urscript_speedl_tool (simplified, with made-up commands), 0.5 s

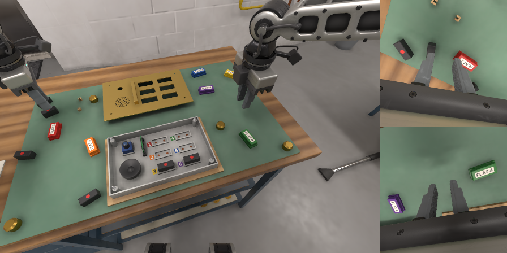R 152 361 362, 0 100 0, 30 0 -95, 23. L -418 367 363, 0 100 -1, 59 -1 -80, 32. Base. Head 0 53. Camera 449, 0 80 60, 100 0 0

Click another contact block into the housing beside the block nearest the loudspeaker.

right: speedl(in_tool([0.000, 0.000, 0.000, 0.00, 0.00, 0.00]), a=5)
right: rq_move(202)
left: speedl(in_tool([-0.021, -0.041, 0.032, 0.00, 0.00, -0.04]), a=5)
left: rq_move(181)
set_base([0.000, 0.000, 0.000])
set_head([0.00, 0.00])
